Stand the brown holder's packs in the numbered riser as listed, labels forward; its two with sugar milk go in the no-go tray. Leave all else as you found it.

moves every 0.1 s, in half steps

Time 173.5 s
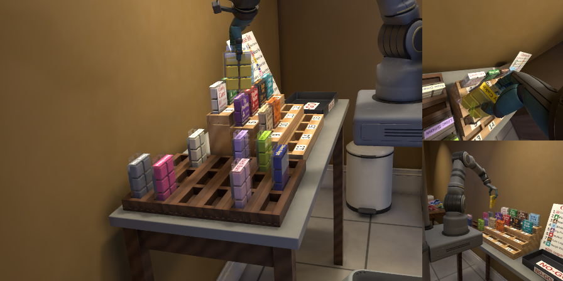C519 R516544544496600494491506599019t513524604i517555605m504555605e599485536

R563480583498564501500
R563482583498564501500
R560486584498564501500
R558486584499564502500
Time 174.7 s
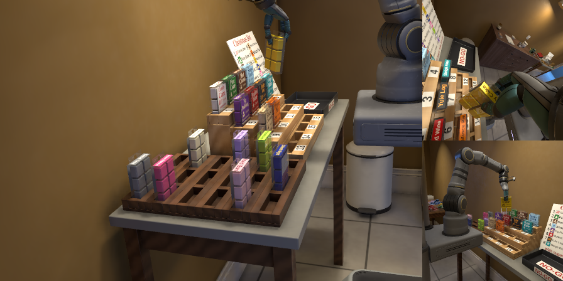C519 R546543587487599503592511538019t513524604i517555605m504555605e602482546

R534556552501572502500
R525572540501570502500t500512497i501493499m500495498
R516588525501566502500
R507598512501560502500
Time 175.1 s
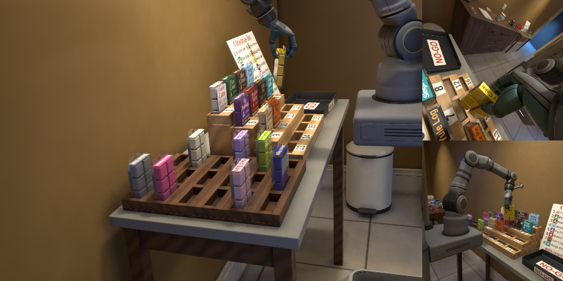C519 R551557594488599509599512495019t513523604i518555605m504555605e595485548

R503602505501554502500
R500598500502550501500
R500580500500538500500
R500560500500526500500
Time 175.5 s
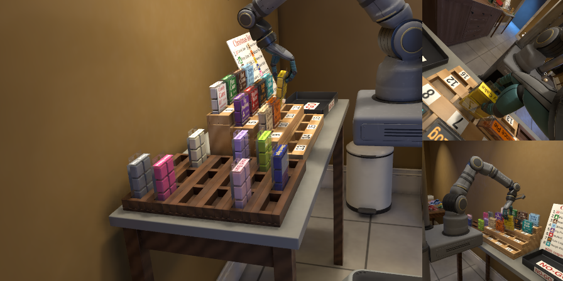C519 R551574594491599513594513467019t513523604i519555605m504555605e585491549

R500534500
hold
hold
hold
R497506503495502497500
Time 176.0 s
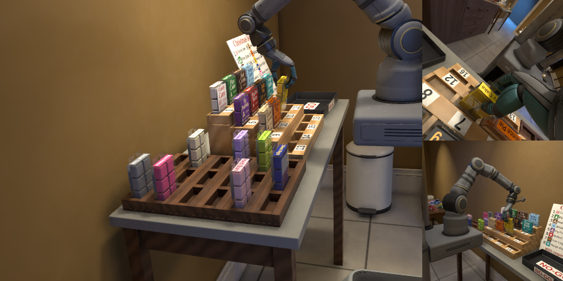C519 R551577594491599513592513464019t513523604i519555605m504555605e583493550

R496512507492504492500
R496514507492504492500
R499512504
R504508499
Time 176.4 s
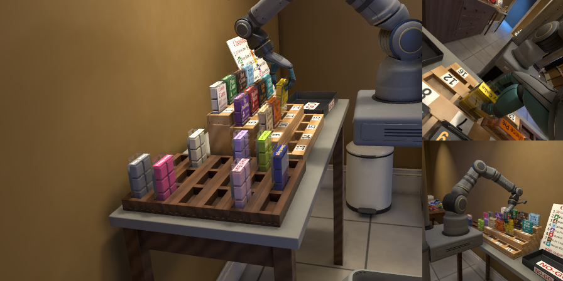C519 R550579595496599509592508462019t513523604i519555605m504555605e580496552

R506506493
R502504492
R497506495498500499500
R492514506493500496500
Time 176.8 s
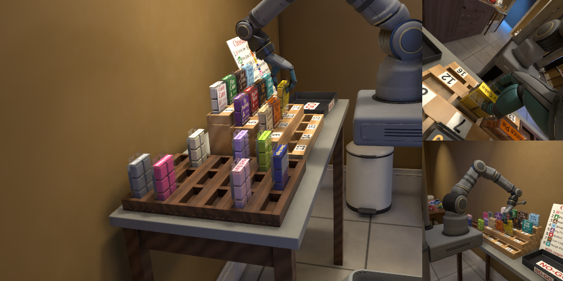C519 R551581594496599509592507462019t513523604i519555605m504555605e580496551

R490520514488500493500
R489524520484500490500
R489526520484500490500
R492524514486500492500
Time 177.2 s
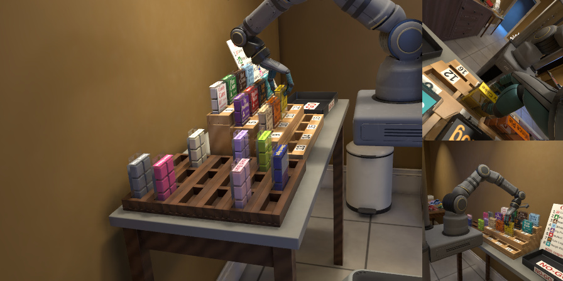C519 R549585596502600501592499462019t513523604i519555605m504555605e574503556

R495518509489500495500
R498510506
Rt502512497i499493498m500494498
hold
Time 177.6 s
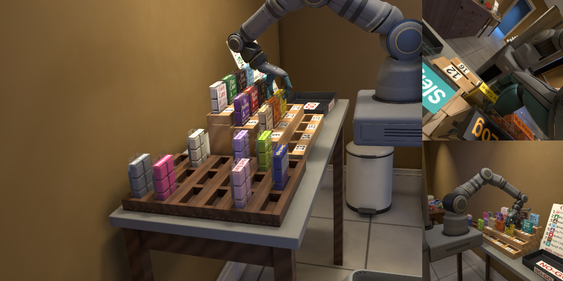C519 R548587597504600496592495462019t513523604i518555605m504555605e572507559

hold
Rt501509498i500495498m500496498
R500496500t500503499i500498499m500499499
Rt500499500i500501500m500501500
R500496500t500499500i500501500m500502500
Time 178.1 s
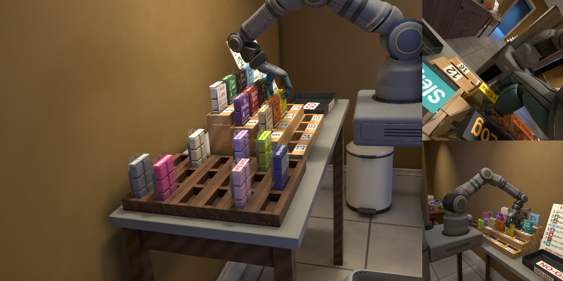C519 R548587597504600496592495462021t513522604i518556605m504556605e572506558

R499496502t500499500i500502500m500502500
R499492502t500498500i500503500m500502500
R499476502t500495500i500506500m500505500
R502456501
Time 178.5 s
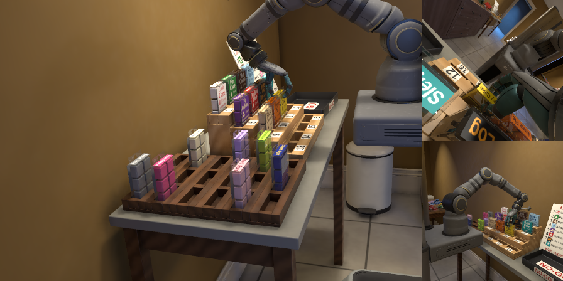C519 R548586597504600496592495462026t513520604i518559605m504559605e572506558

R500434500501492498500
R501426498501480498500
R498438483500464500500
R497460466500450500500
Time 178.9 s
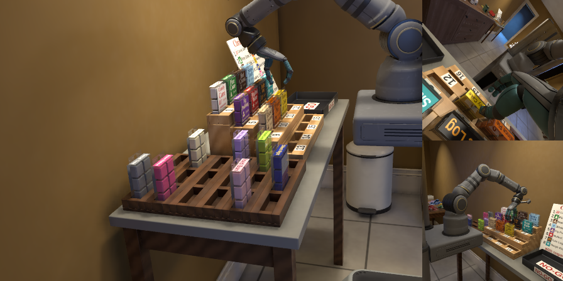C519 R548574596505600497596495472033t513516604i518563605m504562605e576500556

R496480445500438500500
R494492430500432500500i499500500
R494500422500428500500
R492504419500428500500
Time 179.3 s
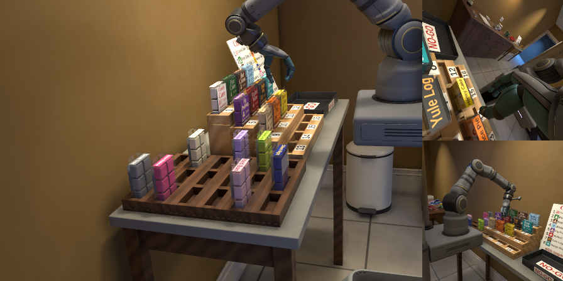C519 R547571585505600499599495513033t513516604i518563605m504562605e582494546

R492506419499430502500
R493506417499430502500
R493508417499432502500
R491508417500432500500
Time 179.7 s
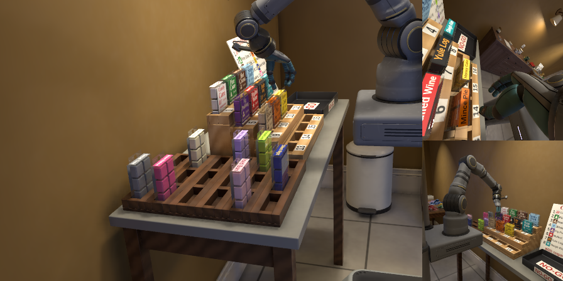C519 R546573570504600501584496554034t513516604i517563605m504562605e590488539

R489510418500432500500
R489510418498432499500
R487510418498432501500
R487510416498432501500
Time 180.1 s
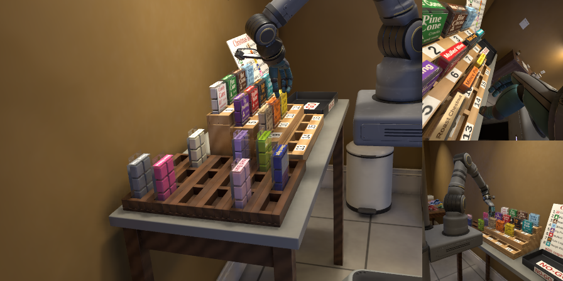C519 R544574554503600502553496585034t513516604i517563605m504562605e596486535

R487510416498432501500
R485510417498434501500
R485510417498434501500
R485510417498434499500
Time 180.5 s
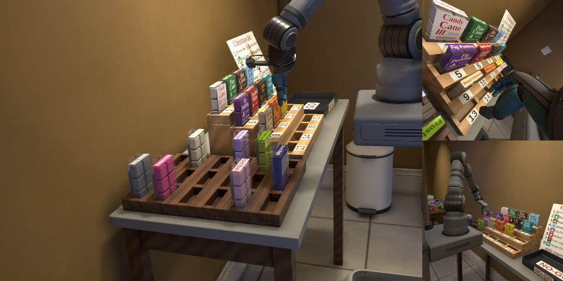C519 R541577539501600502514497599034t513516604i517563605m504562605e600485532

R483512417498432499500
R483512417498434499500
R483512417498434501500
R482512419498434501500
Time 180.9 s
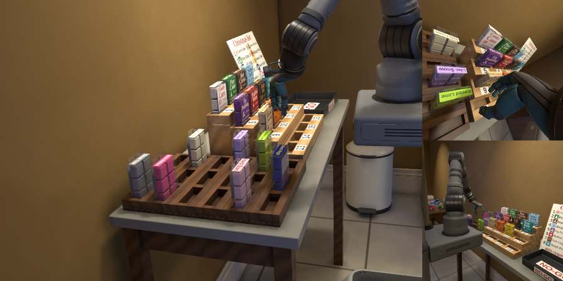C519 R538579523501600502472498596034t513516604i517563605m504562605e602485529

R483512417498432499500
R482512419498434499500
R483512417496434499500
R482512419496434499500
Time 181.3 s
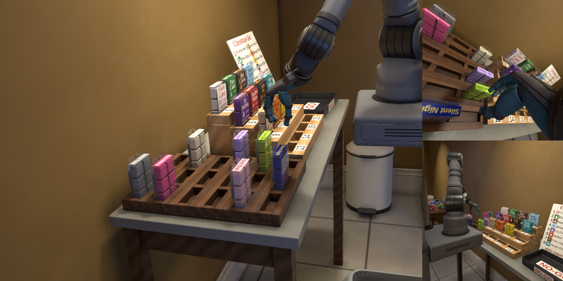C519 R535581508500600501435499576034t513516604i517563605m504562605e602485527

R483510423498434499500
R484510429498438499500
R487510447498450501500
R493508465498462501500
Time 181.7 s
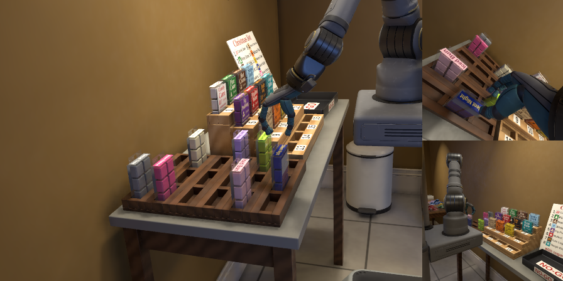C519 R532583494501600501411500546034t513516604i517563605m504562605e602486525

R496504484498478499500
R499500496
R499500502500498500500
hold
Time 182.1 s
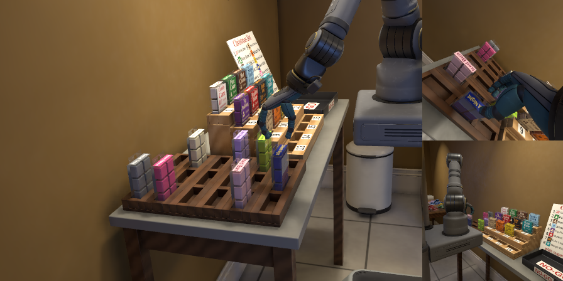C519 R532584492501600500407500537034t513516604i517563605m504562605e602486525

hold
R501516502
R501534502
R501550502
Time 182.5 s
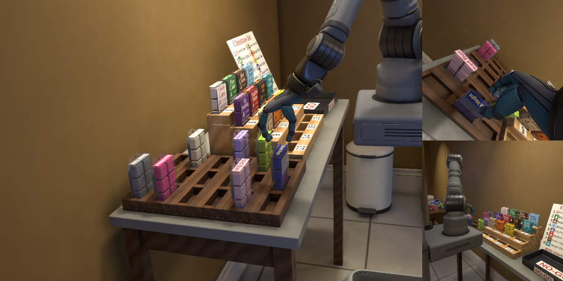C519 R532587492500600501407500537034t513516604i517563605m504562605e601487524

R499554502498500501500
R499550502
R499540504
R501524502
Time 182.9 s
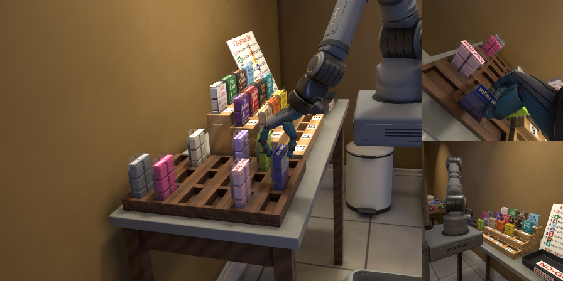C519 R532596492500600500407500537034t513516604i517563605m504562605e597491520

hold
R499502502
hold
hold
Rt500503500i500498500m500498500
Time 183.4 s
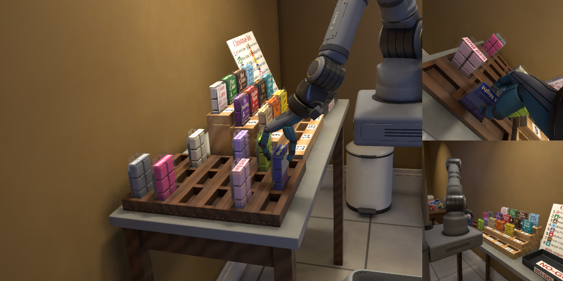C519 R532597492500600500407500537033t513516604i517563605m504562605e597491519

Rt500508500i500492500m500492500
Rt500512500i500488500m500488500
Rt499504500i500495500m500497500
Rt500505499i500498499m500500499
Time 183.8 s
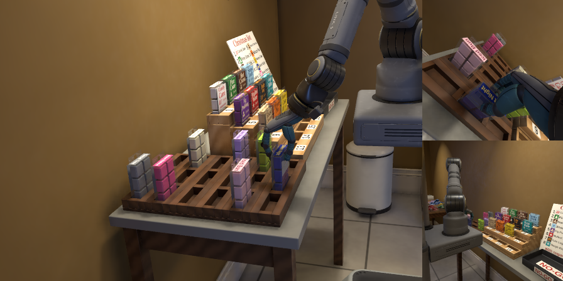C519 R532597492500600500407500537022t513521605i517556606m504556606e597491519

Rt501511497i500497498m500499498
R499496502t501514496i500494498m500497498
R499474502t501512497i500493498
R499450502500504500500t501512497i500491498m500494499
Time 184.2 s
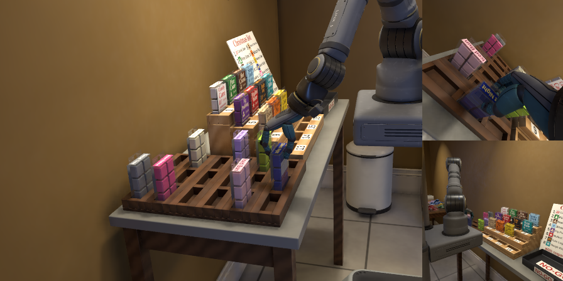C519 R532595492500600500407500537021t513524604i518557605m504557605e597491519

R499426504500520500500
R499414504500538500500
R500408506498552499500
R503408513498562499500
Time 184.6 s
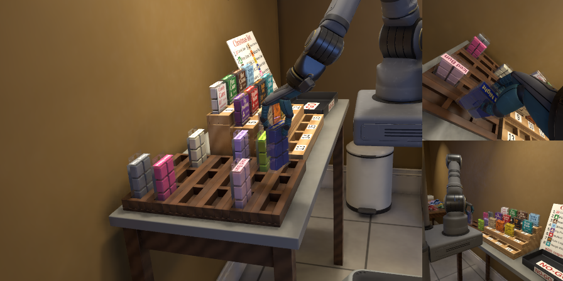C519 R532580492499600499418500558020t513523604i518556605m503556605e601487524

R504416532496566499500
R503426551496568499500
R503436567496568499500
R503444575498568499500
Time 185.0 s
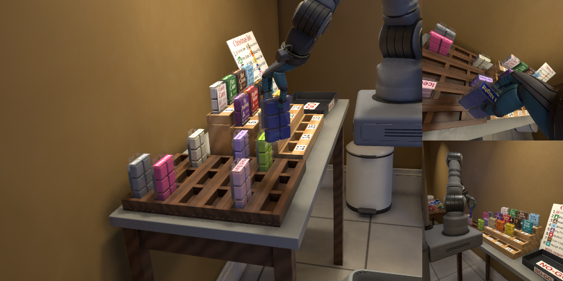C519 R533567501499600497450502586020t513523604i518556605m503556605e603485527

R503450583498568499500
R504456588498566499500
R504458594498564501500
R506462595498562501500
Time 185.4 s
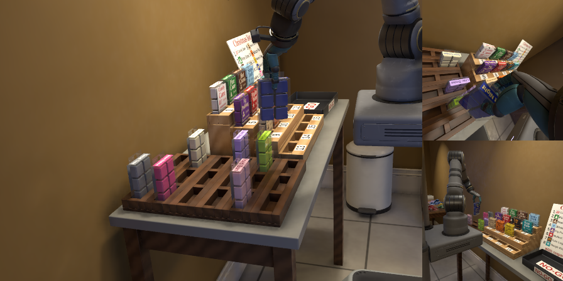C519 R533559517497600496489504599020t513523604i518556605m503556605e603484531

R507464597498562501500
R509468598498562501500
R513470601498560501500
R514472601499560502500
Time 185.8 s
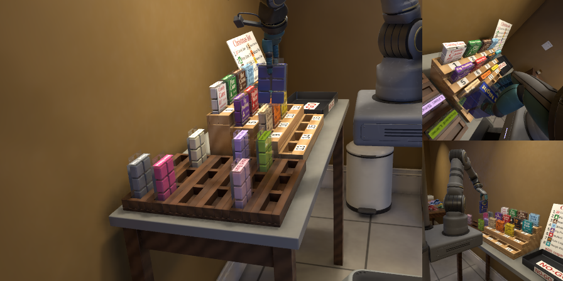C519 R535553534494600496527506596020t513523604i518556605m503556605e604483535

R518474602499558502500
R520478603499558502500
R524480604499556502500
R526482604499556502500
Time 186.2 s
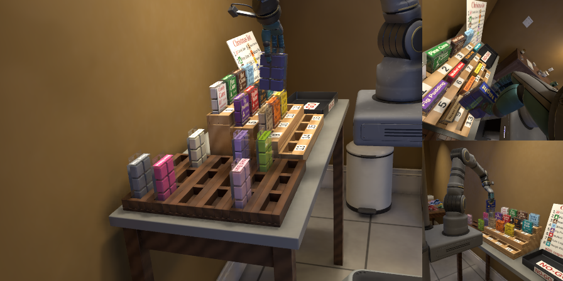C519 R539549553491600498560507580020t513523604i518556605m503556605e605482540

R528484605499554502500
R530484605499554502500
R532486606499554502500
R534490604501552502500
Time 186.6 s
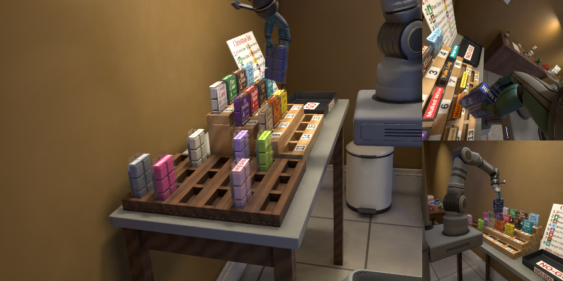C519 R544547572490599500583509555020t513523604i518556605m503556605e604482544

R534492606501552504500
R536494605501552504500
R536498607501552502500
R536502605501552502500
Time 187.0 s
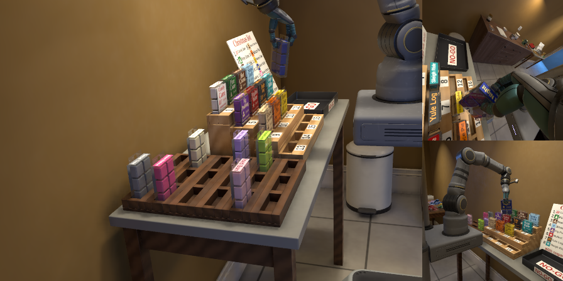C519 R550546591488599504596510525020t513523604i518556605m503556605e602482547

R534508604501552502500
R535516602503552503500
R533530596503552503500
R529544586503550503500
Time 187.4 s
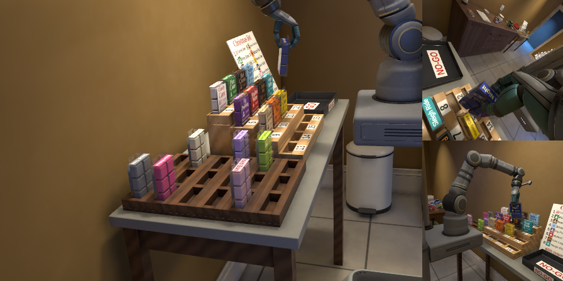C519 R556550609489599509599512492020t513523604i518556605m503556605e594486553

R520566563502544501500
R514584541502536501500
R507600519502528501500
R502602507502524501500
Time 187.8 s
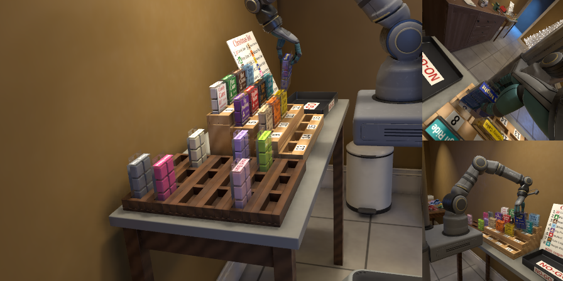C519 R559566617491599512595512470020t513523604i518556605m503556605e586492558

R499590502500516500500
R500568500500510500500
R500538500
hold
